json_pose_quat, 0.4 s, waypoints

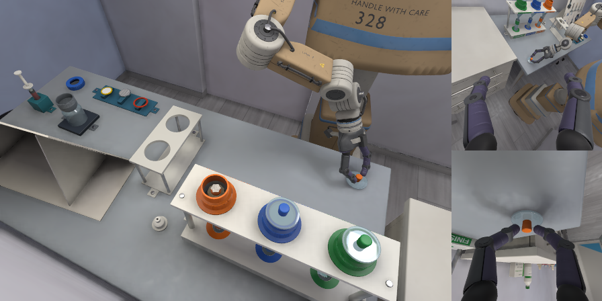R 379 12 31, 38 43 -82, -76 65 0, 23, tips 0 -20 146, 0 19 147. L 273 339 358, 40 -68 -61, -63 -69 36, 126, tips 0 75 146, 0 -74 147. Base. Camera 859 -237 688, -57 -17 -80, -27 96 -2
{"right": {"position": [0.379, 0.012, 0.031], "rotation": [0.275, -0.397, 0.867, 0.125], "gripper": 0.023, "thumb": [0.000, -0.020, 0.146], "index": [0.000, 0.019, 0.147]}, "left": {"position": [0.273, 0.339, 0.358], "rotation": [0.302, 0.861, -0.252, 0.321], "gripper": 0.126, "thumb": [0.000, 0.075, 0.146], "index": [0.000, -0.074, 0.147]}, "base": [0.000, 0.000, 0.000]}

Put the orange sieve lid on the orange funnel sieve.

{"right": {"position": [0.380, 0.012, 0.028], "rotation": [0.276, -0.396, 0.867, 0.125], "gripper": 0.000, "thumb": [0.000, -0.014, 0.146], "index": [0.000, 0.012, 0.147]}}
